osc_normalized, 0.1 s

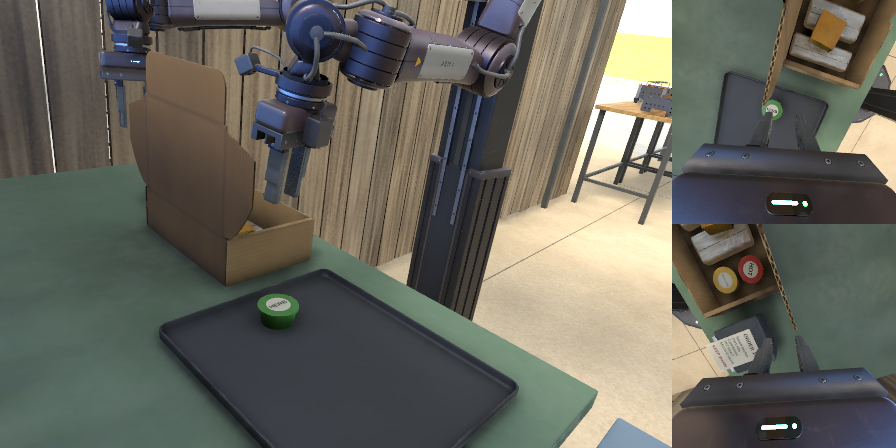R 599 -239 181, 3 13 -99, 99 -13 1, 33. L 530 190 183, 6 -12 -99, -94 -35 -1, 32. Base. Camera 866 729 408, -58 -72 -39, -80 58 11

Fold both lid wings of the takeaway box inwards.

[0.042, 0.004, 0.017, -0.013, 0.003, 0.111, 0.46, 0.044, 0.011, 0.013, 0.012, 0.006, -0.089, 0.42, 0.000, 0.000, 0.000]
